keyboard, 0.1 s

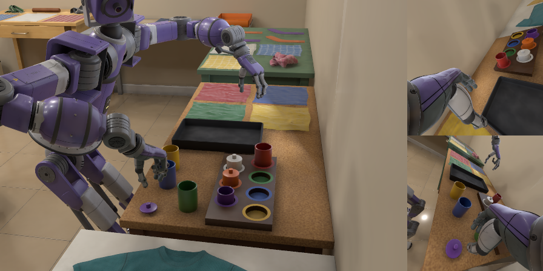R -163 635 1024, 1 100 0, 68 0 74, 32, tips 15 23 124, 24 70 125, 6 70 125, -10 40 66. L 165 558 1513, 0 100 0, -71 0 71, 72, tips 15 -3 124, 24 -90 126, 6 -90 126, -10 -40 66. Base. Camera 1541, -1 44 90, 100 2 0

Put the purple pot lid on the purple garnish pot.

R> a4 f9
